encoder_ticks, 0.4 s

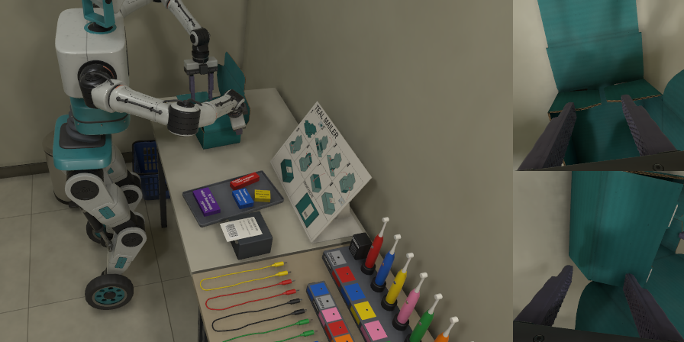R joints 97 45 -112 98 111 -36 37, 528 -81 909, 22 59 -78, -13 81 58, 71. L joints 103 41 -114 110 95 -66 -16, 431 147 883, 3 -11 -99, 99 15 1, 64. Torso joints 358. Base. Camera 138 -1569 1997, 24 72 -65, 97 -24 9
3146,2556,772,3164,3312,1639,2470,71,3215,2513,754,3296,3133,1298,1871,64,358,0,0,2048

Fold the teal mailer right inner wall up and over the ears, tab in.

3232,2413,651,3214,3022,1652,2818,63,3198,2508,740,3292,3120,1309,1874,66,358,0,0,2048
